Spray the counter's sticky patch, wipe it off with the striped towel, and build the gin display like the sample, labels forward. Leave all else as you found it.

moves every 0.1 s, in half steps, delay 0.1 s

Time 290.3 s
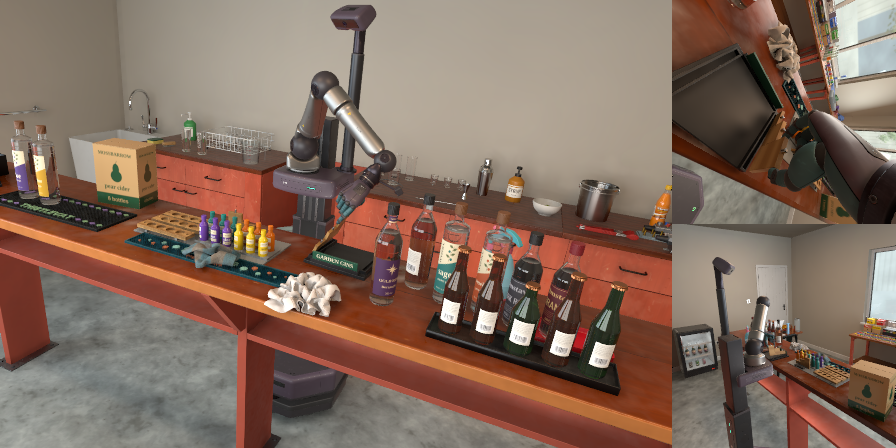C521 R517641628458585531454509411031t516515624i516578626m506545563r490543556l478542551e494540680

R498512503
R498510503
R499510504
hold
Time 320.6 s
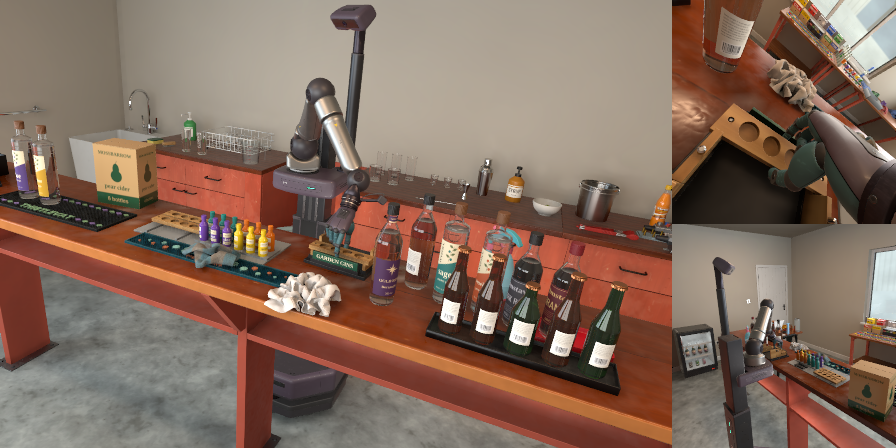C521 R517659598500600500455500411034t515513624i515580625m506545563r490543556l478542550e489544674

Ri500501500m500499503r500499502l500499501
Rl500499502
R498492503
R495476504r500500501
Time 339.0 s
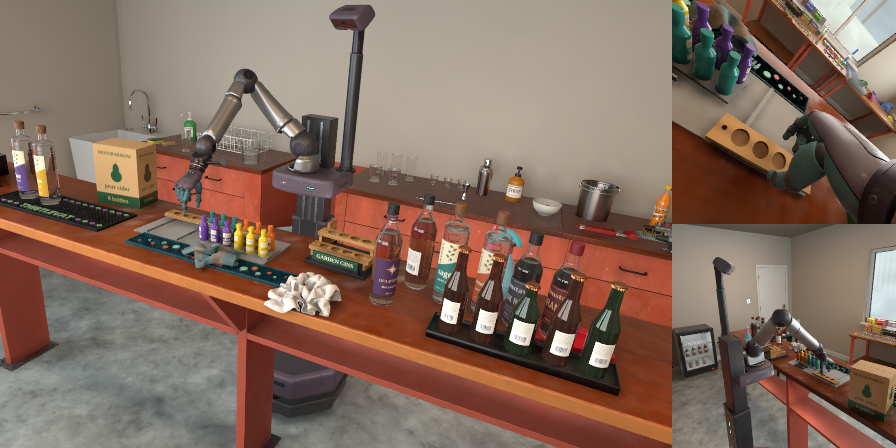C521 R378657665500600500462500407035t515512624i515581625m506543574r490540566l478539560e411547753

hold
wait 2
R506498499
R507498498
hold
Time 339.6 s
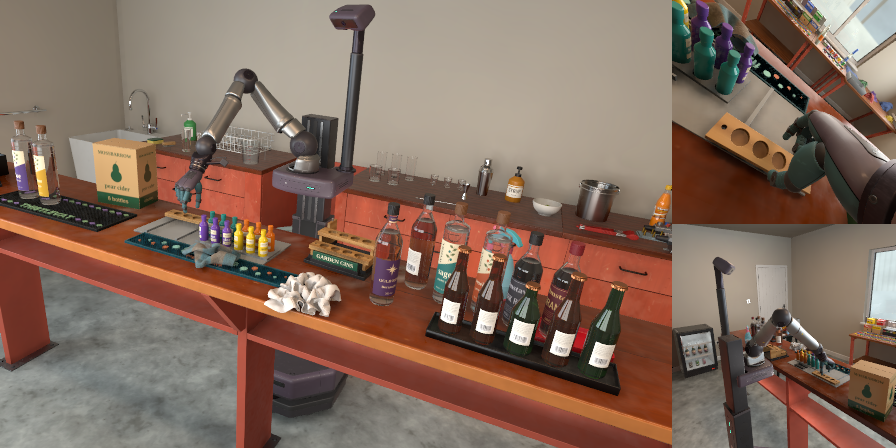C521 R378657665500600500462500407035t515512624i515581625m506543574r490540566l478539560e411547753

hold
hold
R502518501
R503534502
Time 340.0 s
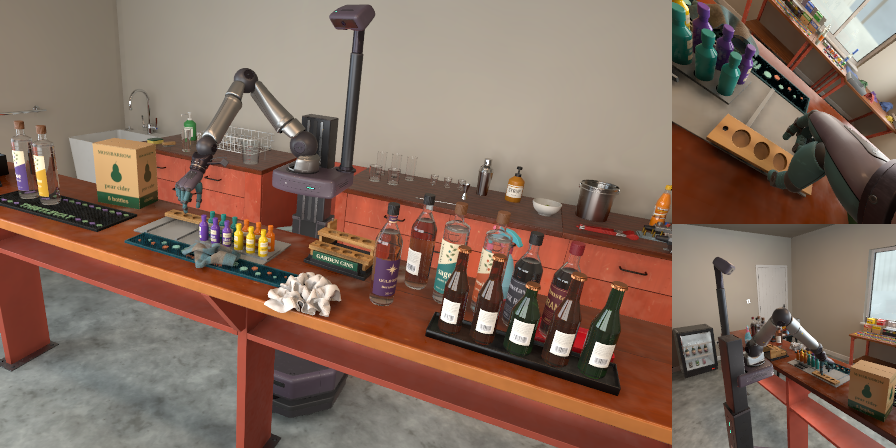C521 R379657665500600500462500407035t515512624i515581625m506543574r490540566l478539560e411546752

R503548502
R503548500
R502534501
R502518501
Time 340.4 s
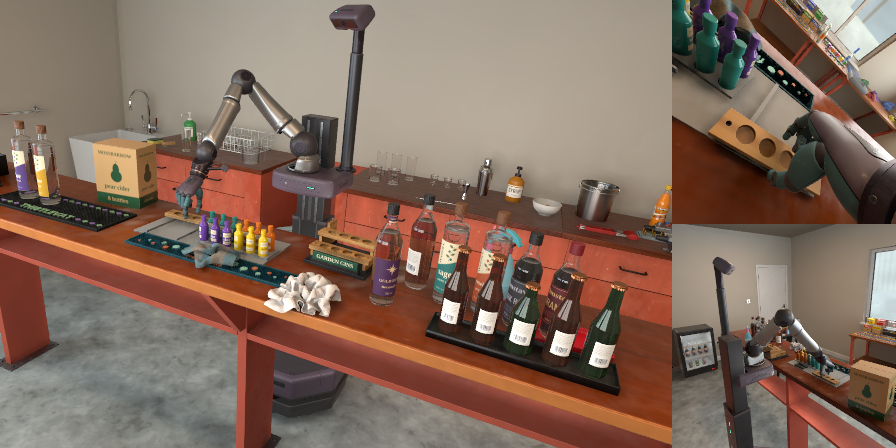C521 R379664665500600500462500407035t515512624i515581625m506543574r490540566l478539560e409548747

hold
hold
hold
hold
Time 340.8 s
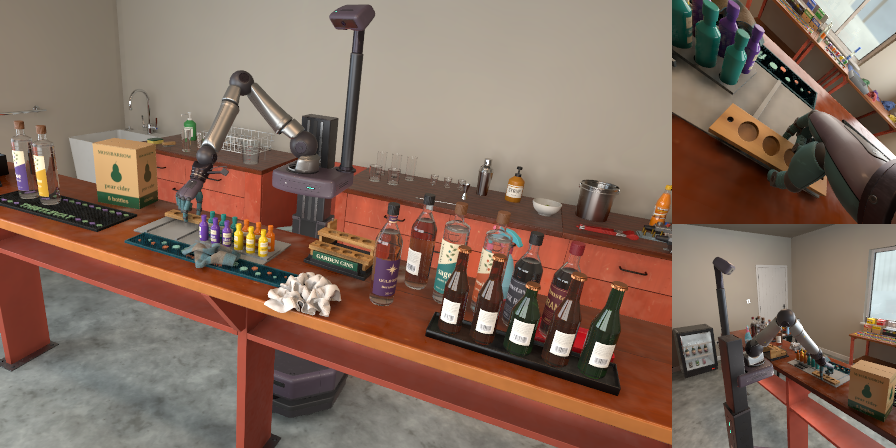C521 R379665665500600500462500407035t515512624i515581625m506543574r490540566l478539560e408549747

Rt500505500i501495500
hold
Rt500505500i500495500
Rt499500500i500499500
Rt500507499i500492499m500500499r500500499l501500499
Rt501515498i502485498m500500497r500500497l501500497
Rt502521496i502480496
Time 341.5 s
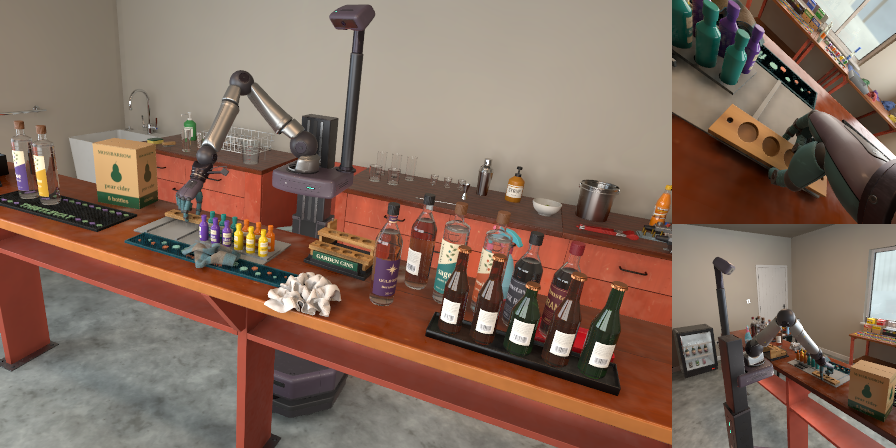C521 R379665665500600500462500407029t515516624i515577625m506543573r490540565l479539559e408548747

Rm500500497r500500497
R504486498t502521496i502480496m500500497r500500497l501500497
R509466494t501521496m500500497
R523434485m500500497r500500497
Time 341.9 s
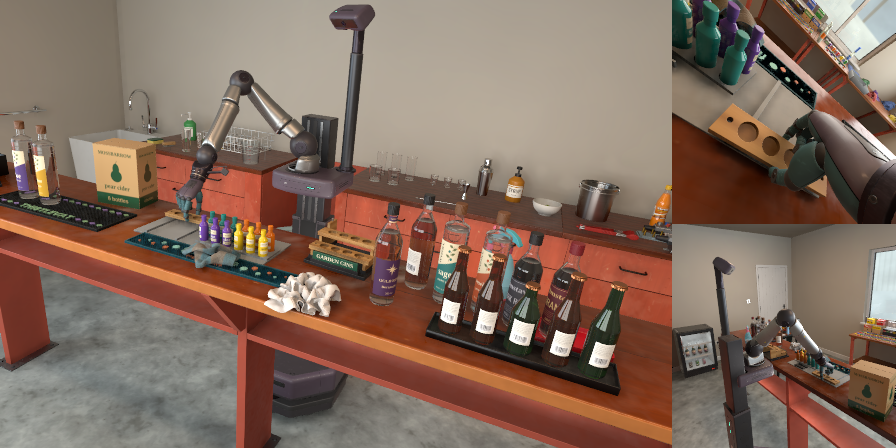C521 R379664664500600500462500407028t515517624i515576625m506544569r490540561l479539555e409548747

R545406473m500500497r500500497l500500498
R570388459
R596384447500502500500t502521496m500500497r500501497l500501498
R618396438
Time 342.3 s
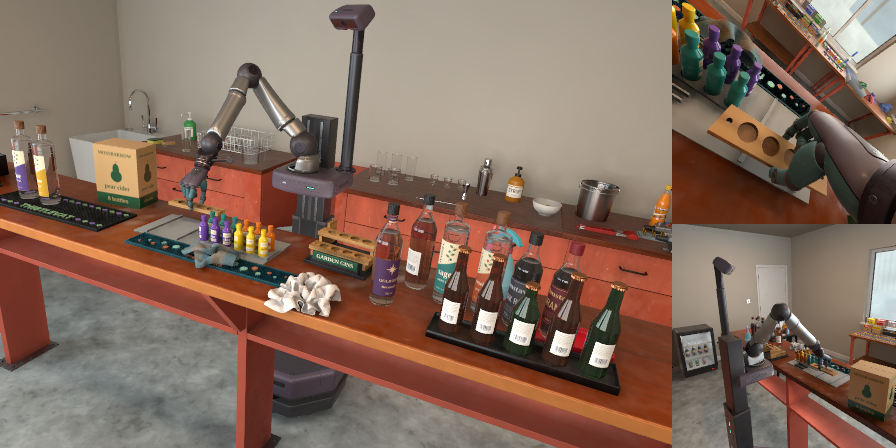C521 R388648659500600500462500408028t515517624i515576625m506544566r490540558l479539553e420537747

R635418431500502500500
R647440429500502500500m500501498r499501499l500501499
R654458429
R659468433500502500500e624452425
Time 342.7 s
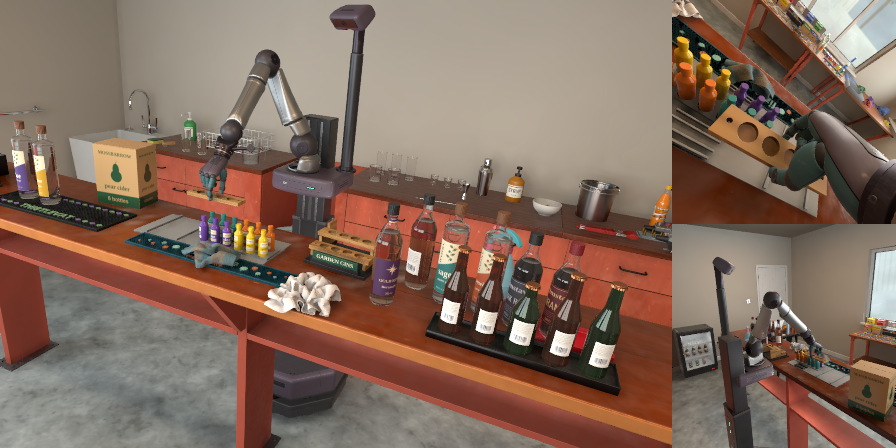C521 R410636647500600500461500408028t515517624i515576625m506544564r490541557l479541552e440524734

R662478435498504499500m500501499r500502499l500501499e611466437
R664484439e591478450
R666488443498504499500e574488457
R668490447e556494461
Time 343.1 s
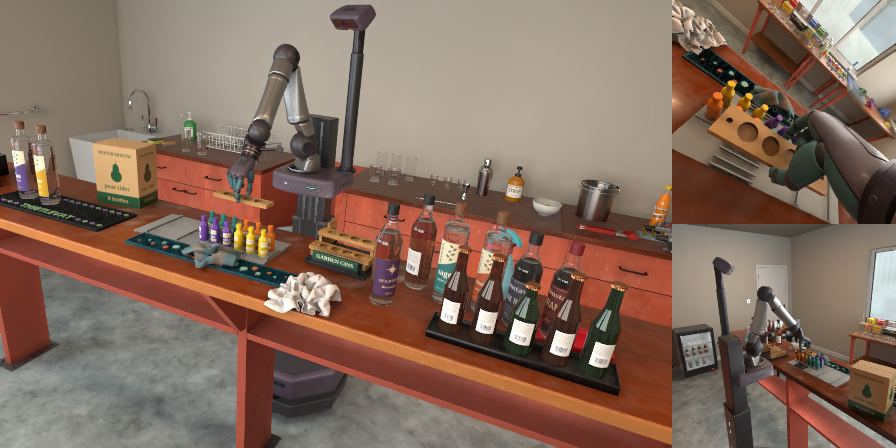C521 R437633636500600500459500409029t515517624i515576625m506545563r490543556l478542551e457519725

R669492453498504499500e540498462
R671492457
R672492462498504499500
R673492468
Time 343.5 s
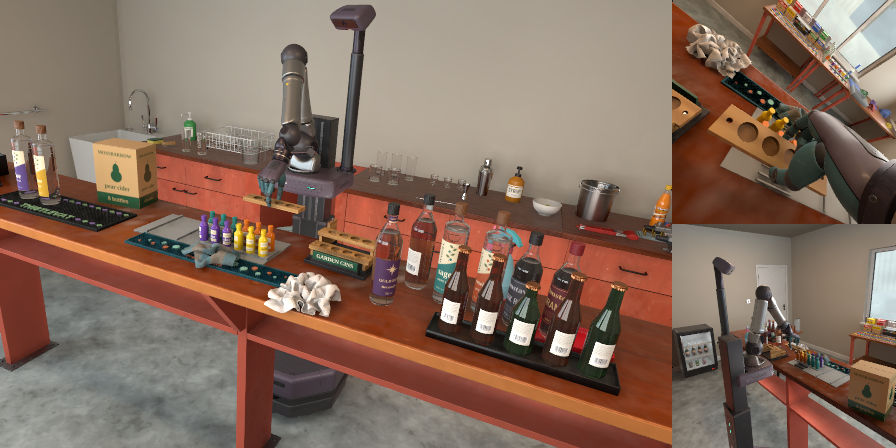C521 R465632629500600500458500409029t515517624i516576625m506545563r490543556l478542551e462519718

R673492471
R674494476501502498500
R673494481501504498500
R674496486
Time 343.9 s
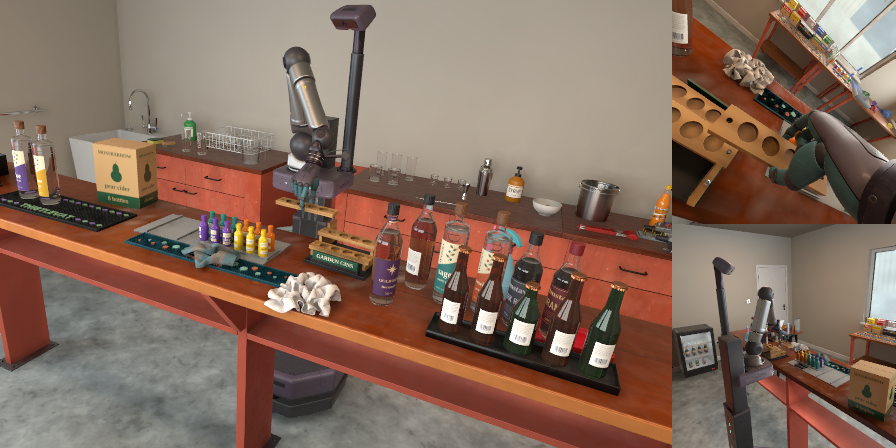C521 R493631624500600500456500410029t515517624i516576625m506545563r490543556l478542551e466522706

R673496491500504500500
R664504496
R648514502498502499500
R612526506
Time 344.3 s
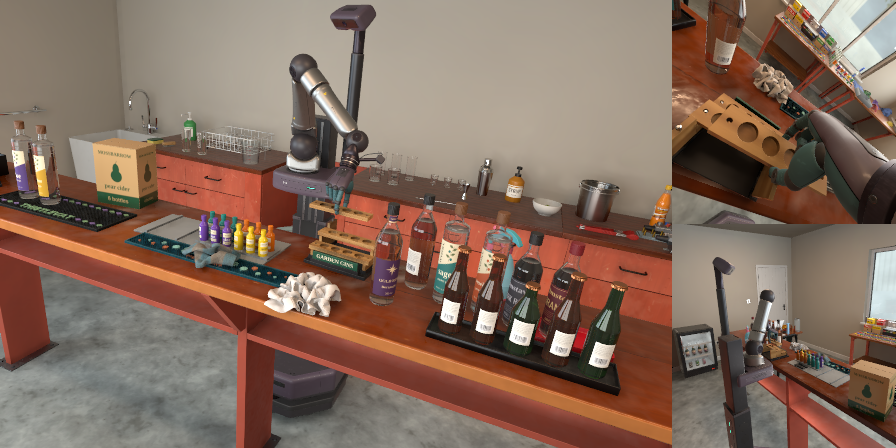C521 R521632622500600501455500411029t515517624i516576625m506545563r490543556l478542551e475528693

R570536507e537536446
R534536505
hold
R502510504
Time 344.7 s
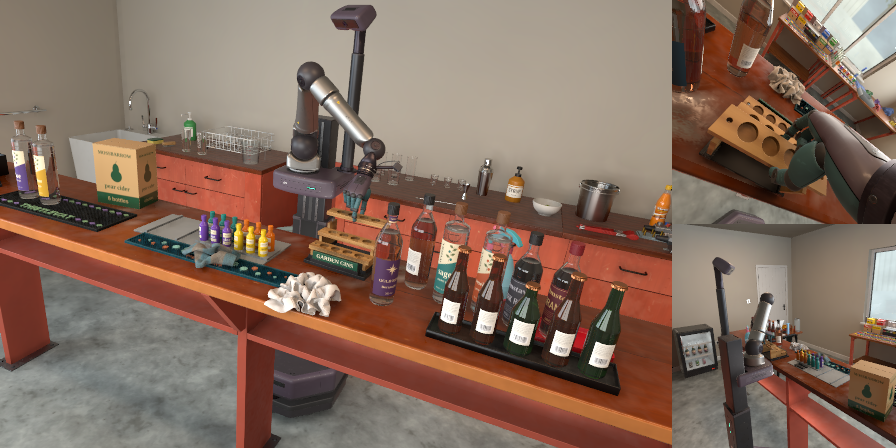C521 R530638622500600500454500411029t515517624i516576625m506545563r490543556l478542551e479533686

R499500504500500500500
hold
hold
hold
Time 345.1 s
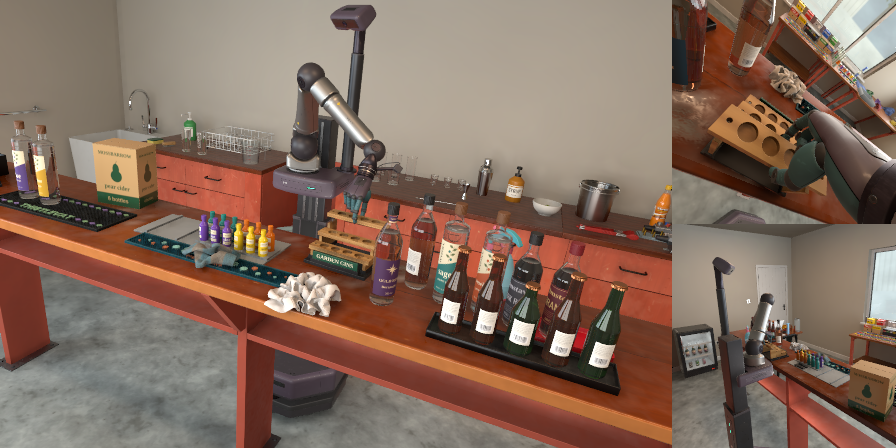C521 R530638622500600500454500411029t515517624i516576625m506545563r490543556l478542551e480533685

R496502502500502500500
R494508501500504500500
R494510501
R496510502
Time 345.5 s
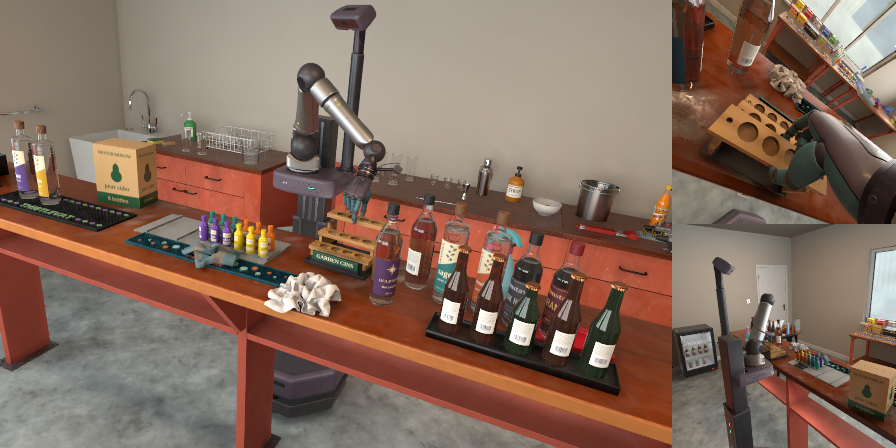C521 R530639622500600500453500412029t515517624i516576625m506545563r490543556l478542551e480533685

R498510503t503521496
R498512503
R498514503
R499514502
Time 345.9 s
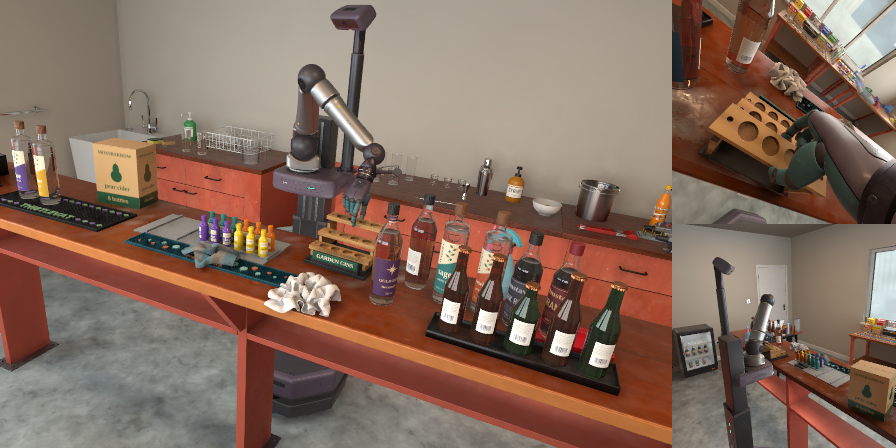C521 R529641622500600500453500412029t516517624i516576625m506545563r490543556l478542551e480534684

R499514504
R500512503
R499510504
hold
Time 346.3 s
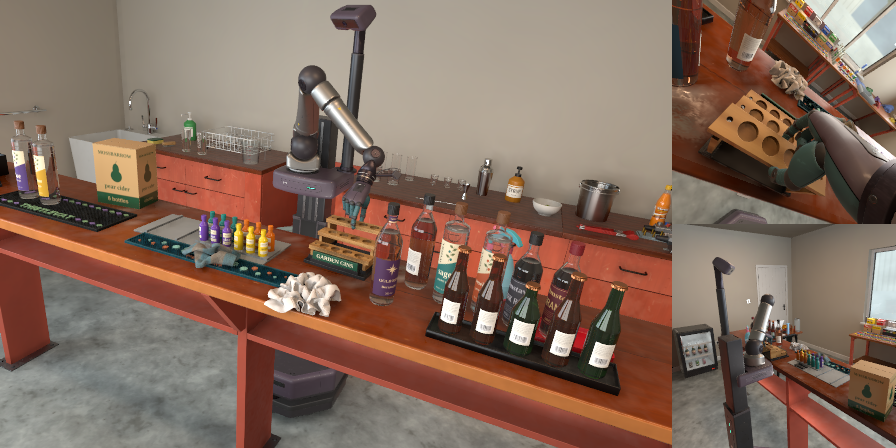C521 R530644622500600500453500412029t516517624i516576625m506545563r490543556l478542551e481535682

hold
Rt501519496i501482496
Rt501509499i501492499
R499498502t500499500i500501500
Rt500497500i500502500
Rt500496500i500504500
hold
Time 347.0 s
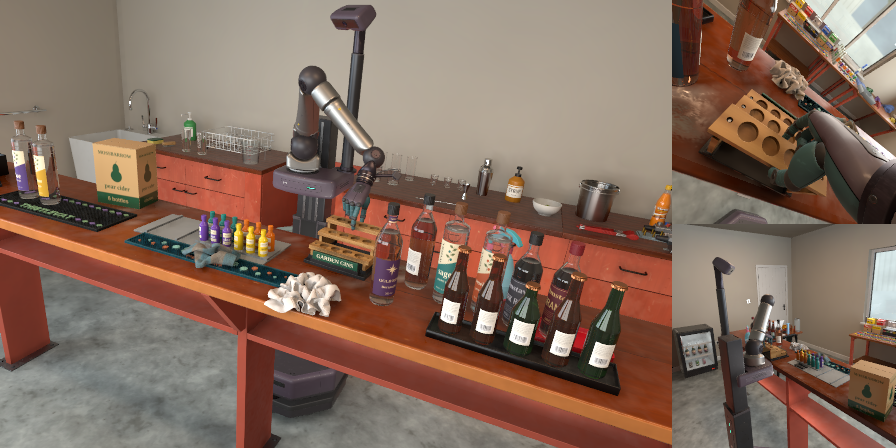C521 R530644622500600500453500412033t516514624i515579625m506545563r490543556l478542551e481535682

hold
Rt500499500m500499505r500499502l500499501
Rm500499506r500498506l501498505
R499492504m500500506r500499505l500498504
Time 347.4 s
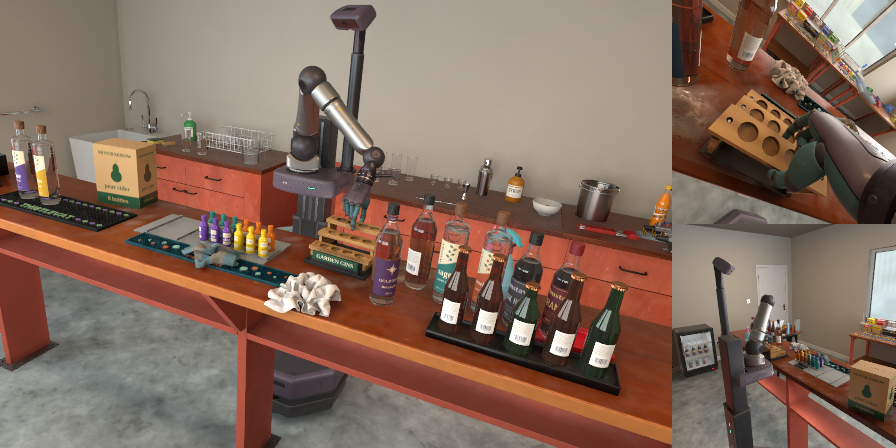C521 R530644622500600500453500412035t516512624i515581625m506544566r490542558l478541552e481535682

R499482504m500500506r500499503l501498504
R499474504t499500500m500499505r500498503l500499504
R498470503m500499504r500498504
R498476503r500499503
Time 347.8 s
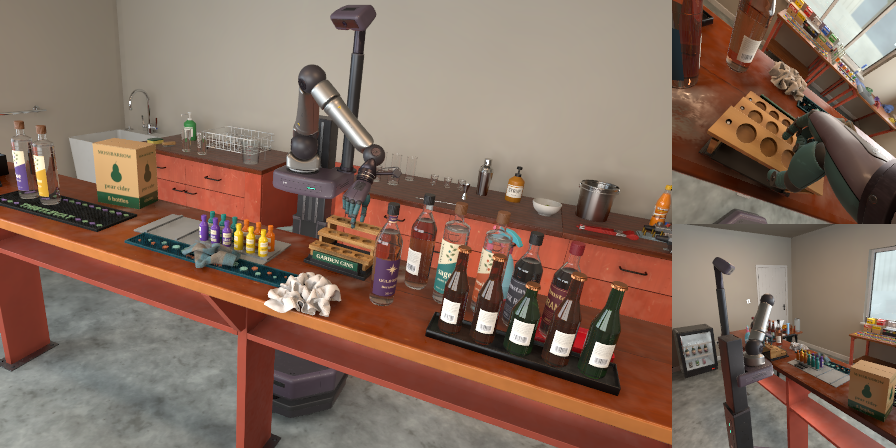C521 R530640622500600500453500412035t515512624i515581625m506544573r490539563l478539558e481534684

Rm500500501r500500502l501500502
Rm500500501r500501501
Rr500501501
hold
Rr500500501
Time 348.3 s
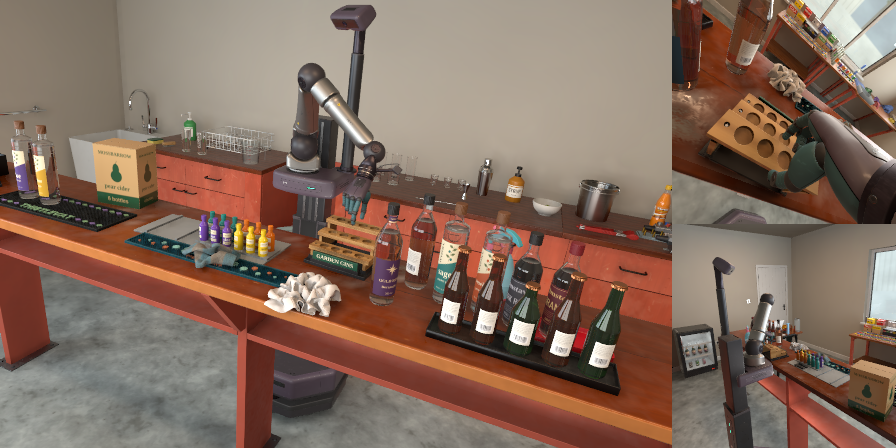C521 R530639622500600500453500412035t515512624i515581625m506544574r490540566l479539560e480533685

hold
hold
R496498505
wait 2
R498498503
R498498503
hold
R498498503
hold
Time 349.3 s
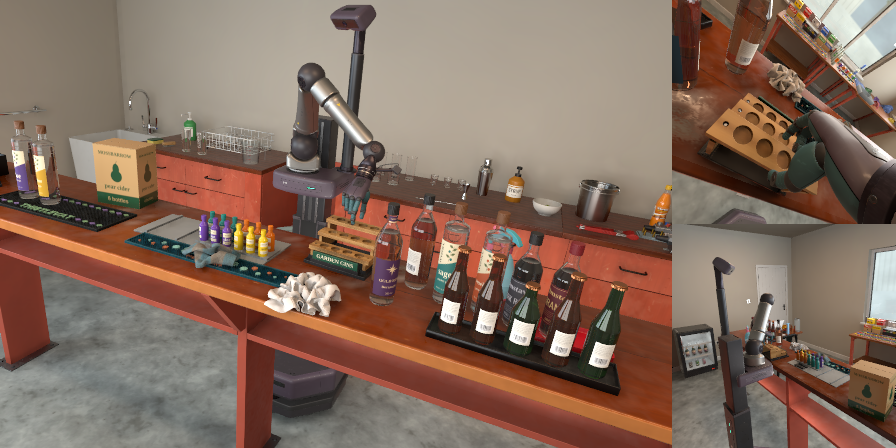C521 R529639622500600500453500412035t515512624i515581625m506544574r490540566l479539560e480533685

Rt500497501i500504501m500500504
Rt500490501i503512501m499505522
Rt500482500i505518500m498529544
Rt500480498i506517499m499554545
Rt500485498i506512499m500552529
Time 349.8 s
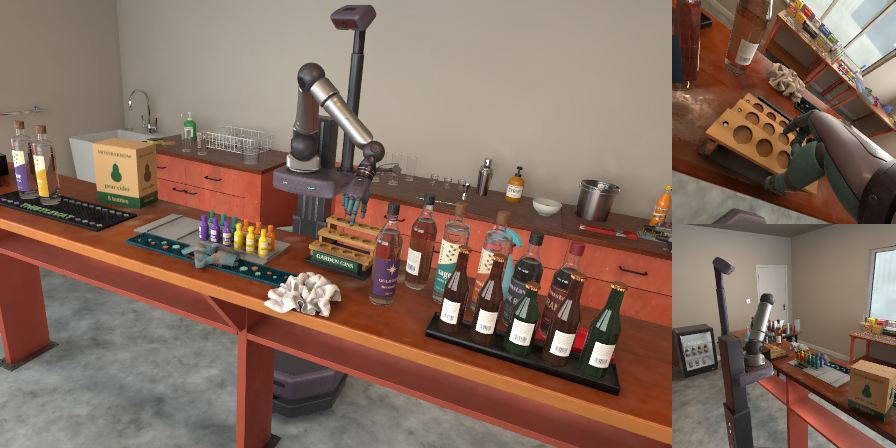C521 R529639622500600500453500412072t515496625i520599626m504567617r490540566l479539560e480533685

Ri504507498m502538508
Rm502517500
hold
hold
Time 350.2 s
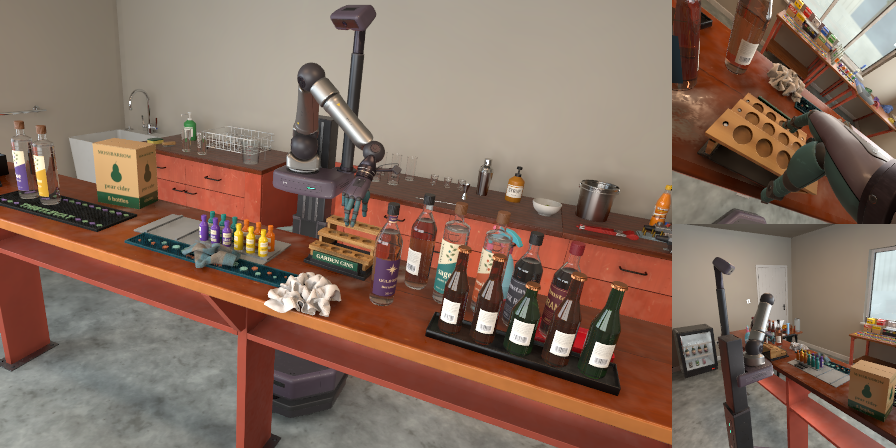C521 R529639622500600500453500412096t515488623i523602626m506605625r490540566l479539560e480533685

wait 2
R480488503500502500500t500511502i500496500m500493500
R458474504500506500500t500516502i500491500m500488500
R422460505500510500500t500515501m500488500
R394452506500514500500t500510500m500488500
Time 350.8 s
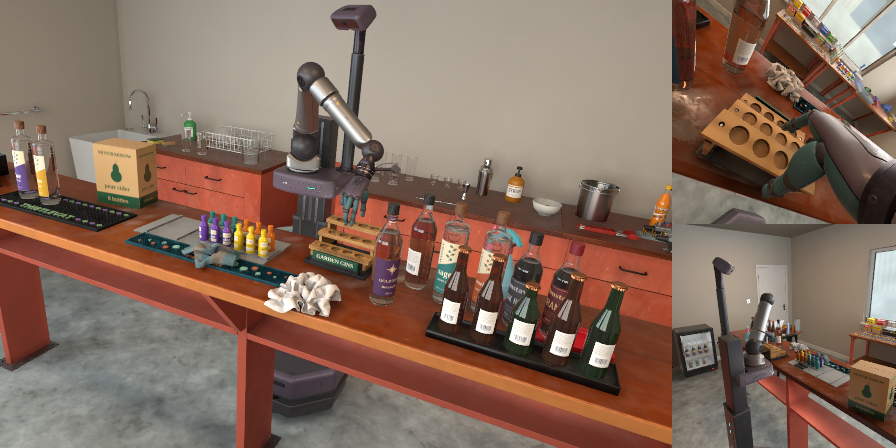C521 R526637622500600500451500413081t515500625i523594627m506597625r490540566l479539560e477530689

R367460509500518500500t500508500i500494499m500488500e449462569
R351472507500520500500t500512500i500491500m500488500e452468569
R342488508500522500500t500511500i500490500m500488500e457474562
R339496506499522502500t500509500i500490500m500488500e464480556
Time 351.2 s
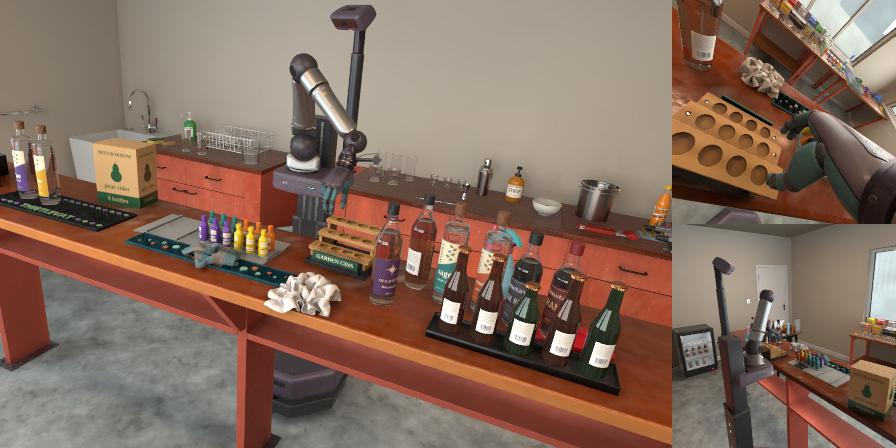C521 R504631623500600500443500418057t515512625i523585626m506583625r490540566l479539560e469524700

R340502509499522502500t500508500i500490500m500488500
R340504509499522502500t500509500i500488500m500495500
R338506508500522500500t500503500i500494500m500495500
R338506508500524500500t500504500i500493500m500497500
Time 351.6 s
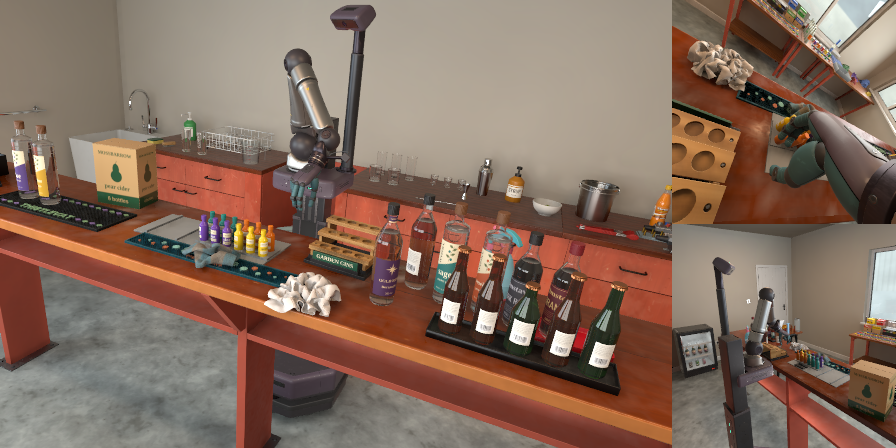C521 R478631624500600500433500426034t515522625i523572626m506571625r490540566l479539560e465522708

R338508508500524500500t500503499i500497499m500496499
R338508508499522502500t501511497i500493498m500494498r500501498l500501498
R340510509499522502500t500502500i500499500m500499500r500501500l500501500
R342512508499522502500e459508495
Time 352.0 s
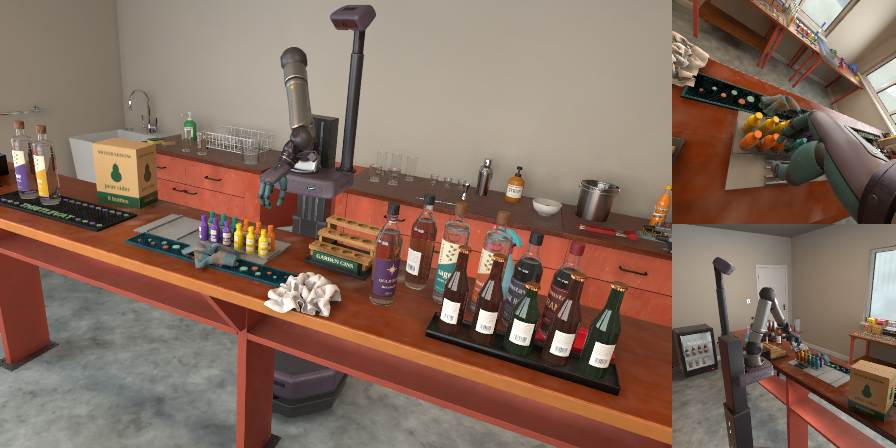C521 R452633624500600500424500435022t515529623i523566625m506566624r490540565l479539559e460522710

R360518509500520500500r500500501l500500501
R384524506500516500500t500498500
R422532505m500501500l500499500
R456534505499506502500
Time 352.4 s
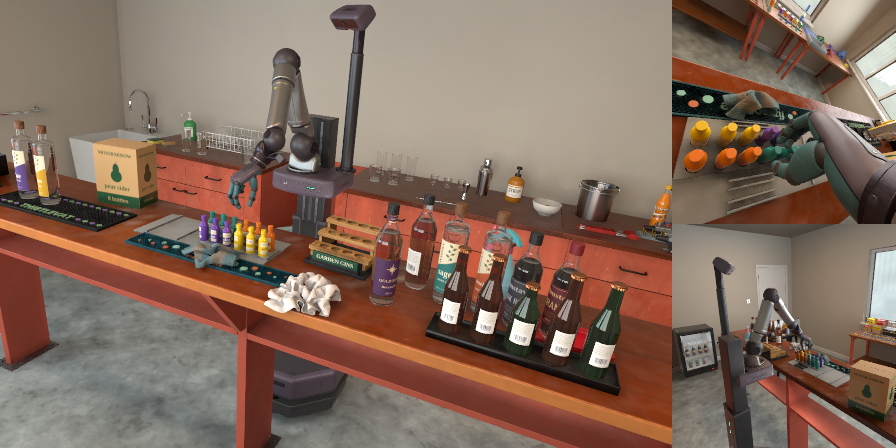C521 R429636625500600500417500444027t515526625i523568626m506567625r490541566l479540560e454524707

R483524503
hold
hold
hold
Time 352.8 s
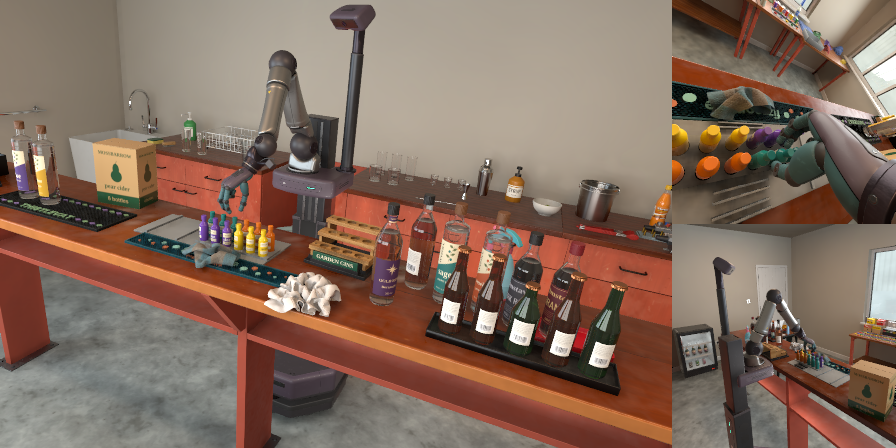C521 R426640625500600500417500445027t515526624i523568626m506568625r490541566l479539560e453525705

R502514501
R503530500
R504542498501500498500
R503542500
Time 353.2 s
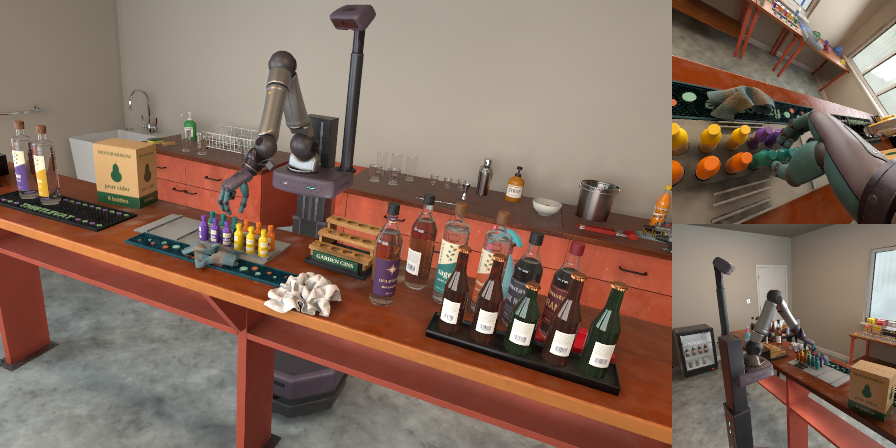C521 R426643625500600500416500445027t515526624i523568626m506568625r490541566l479539560e452527702

R502528501
hold
hold
hold
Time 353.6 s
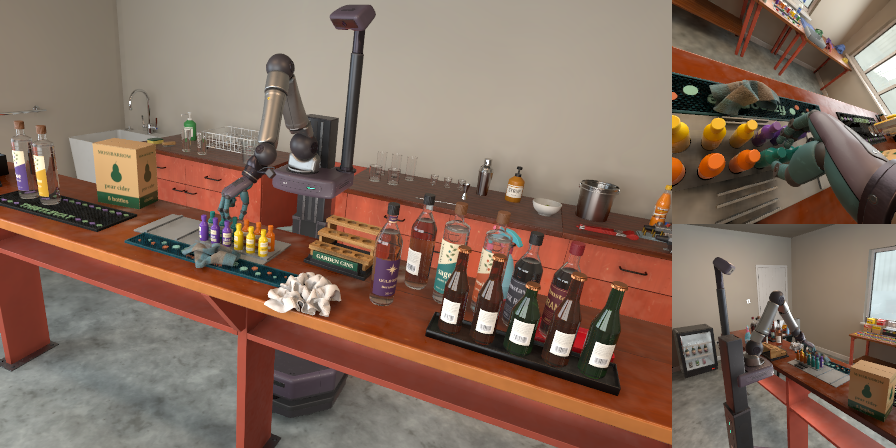C521 R426648625500600500416500445027t515526624i523568626m506568625r490541566l479539560e451528699

hold
Rt500505500i500494500m500495500
hold
Ri500493499m500495500
Rt500504500i500493499m500495500
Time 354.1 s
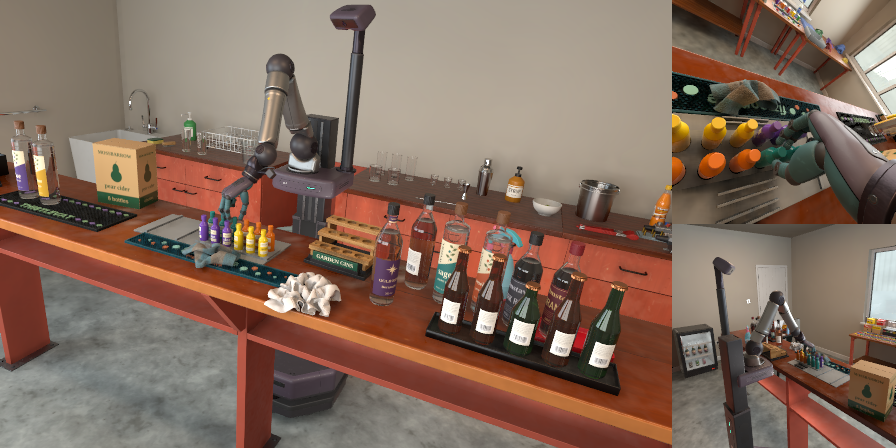C521 R426648625500600500416500445019t515530624i523563626m506564625r490541566l479539560e451528699

Rt500504500i500494500m500495500
Rt500504500m500495500
Rt500499500i500501500m500495500
Rm500495500
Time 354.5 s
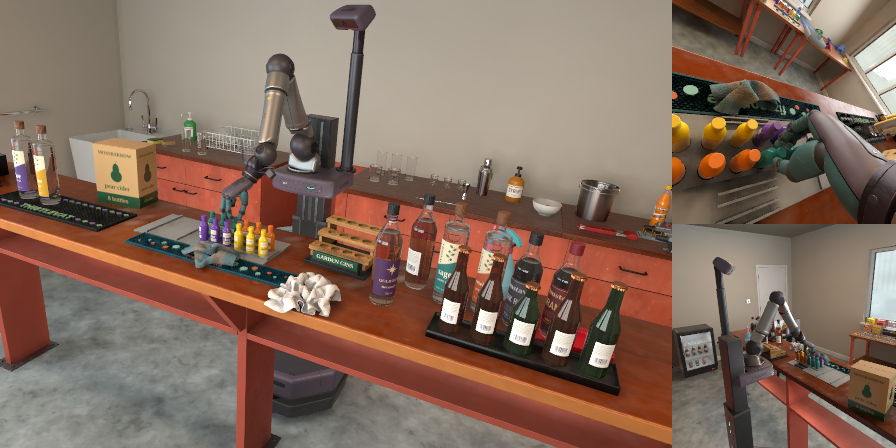C521 R426648625500600500416500445012t515532625i524558626m506559626r490541566l479539560e451528699

Rt501505499i500496499m500499499
Rt501509498i499494499m500499499r500500497l501501498
R500488503t500508498i500495499m500500499l501500497
R502466504t500506499
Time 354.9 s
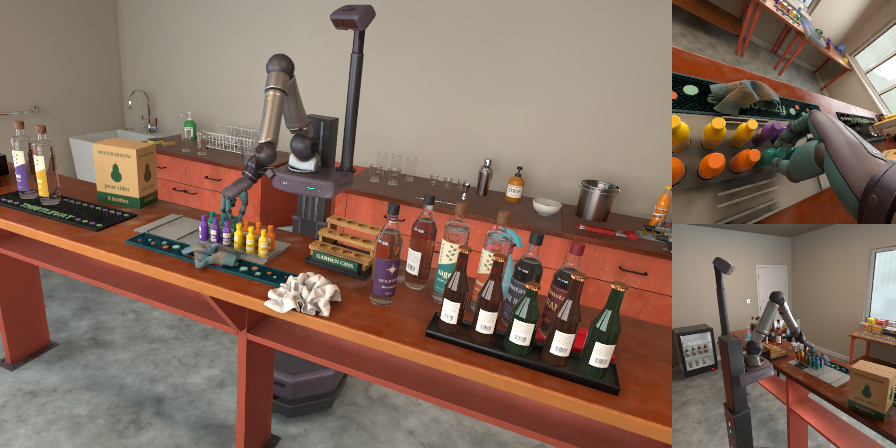C521 R426648625500600500416500445010t515532625i524557626m507558625r490541565l479539559e451528700

R508434506500498500500r500500497l500500498
R517398510499496502500t501506499i499496499m499497499l500501498
R534374515500492500500t501507498r500500497
R551362518500488500500r500501498l500501498
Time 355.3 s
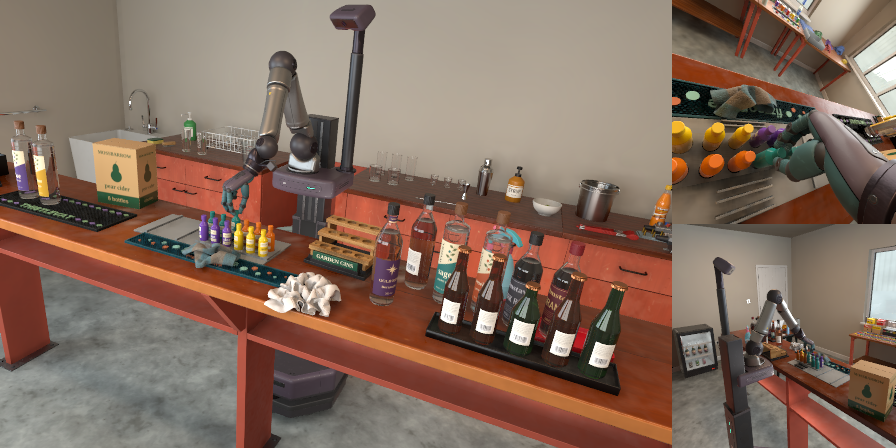C521 R428637625500600500417500444010t515532625i524557626m506558626r490541561l479540556e456523710

R577376520500482500500t501508497i499495498m500497498r500501498l500501498
R609408521500474500500t501508498r499501498
R637446516500468500500r499501498l500501498
R653476508501464498500r499501498
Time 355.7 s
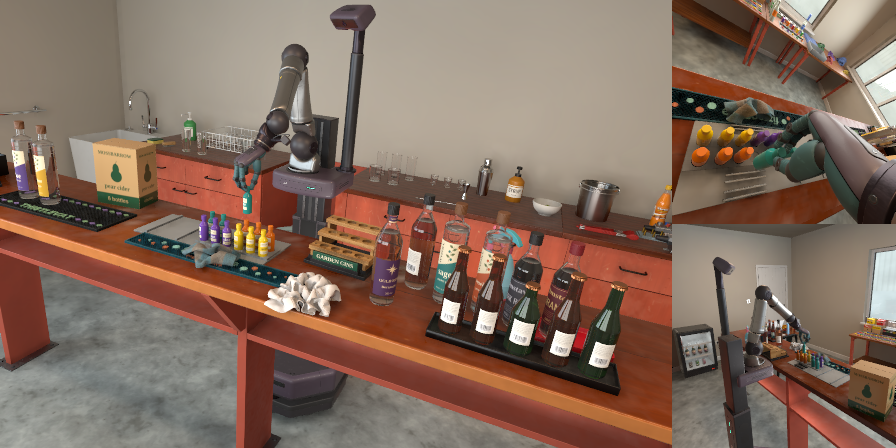C521 R441618628499600500424499435009t514533624i524557626m506558625r490541559l479541553e466518724

R658492494501462498500
R657502482501460498500e498502486
R655504465500460500500e485508459
R650504451498460499500e476514435
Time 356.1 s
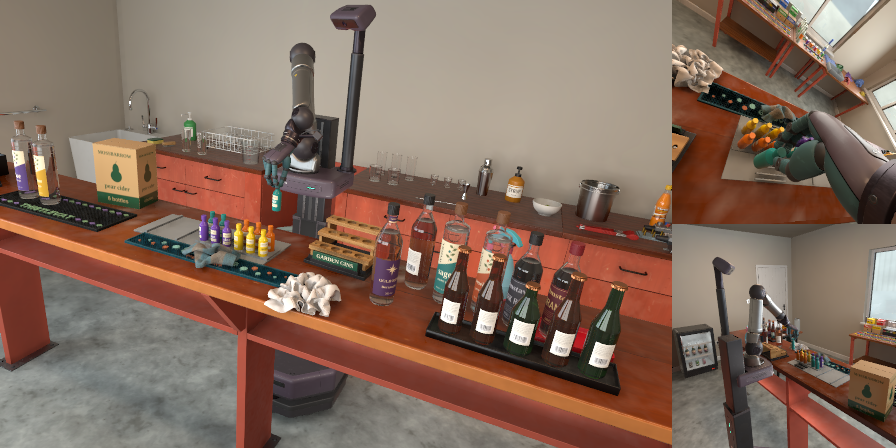C521 R467616627499600500439500420009t514533624i525557626m506558625r490542557l478541552e468518723

R646508436498460499500e476520411
R639516426498462499500e479530393
R624534422500466497500
R603554424500470500500
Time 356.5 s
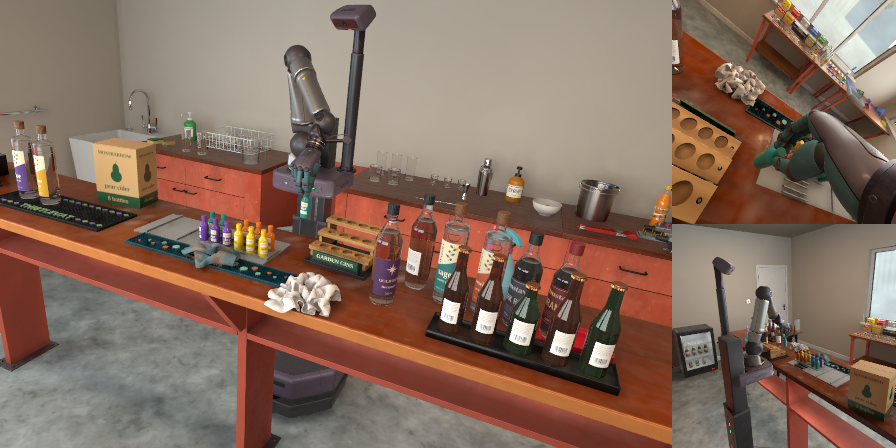C521 R491618616499600500458500409009t514533624i525557626m506558625r490542557l478541552e464522707

R574564440500478500500
R543566462498486499500
R517550483
R504530495t502508497i498494498m500498499r500501499l500500499
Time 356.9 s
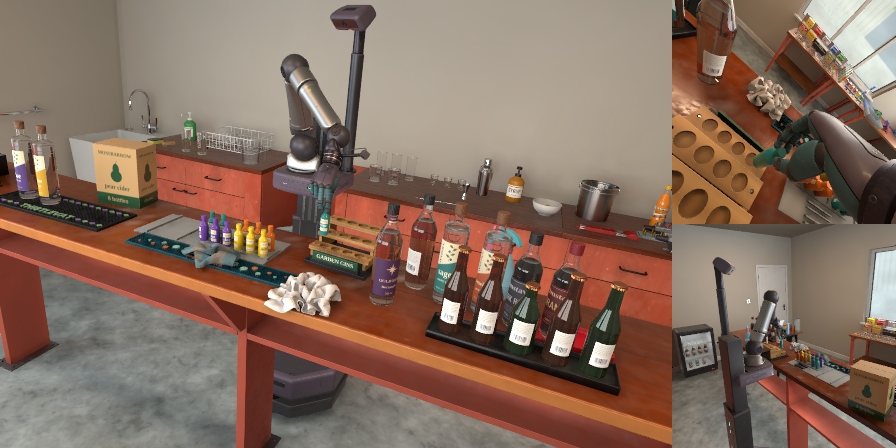C521 R503629606500600501470500405009t514533624i525557626m506558625r490542557l478541552e465529693

hold
hold
hold
hold
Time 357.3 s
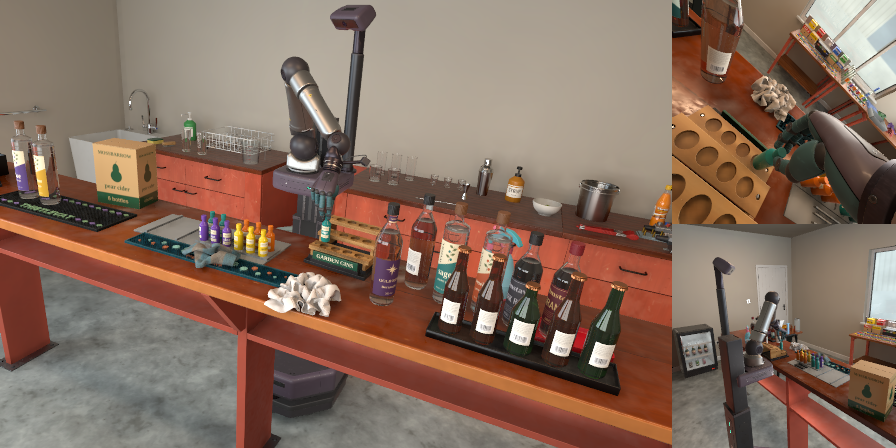C521 R504631606500600500470500405010t515533624i524557626m506558625r490543557l478541551e465529692

R499500502
R499504502
R500508500
R498510499500502500500
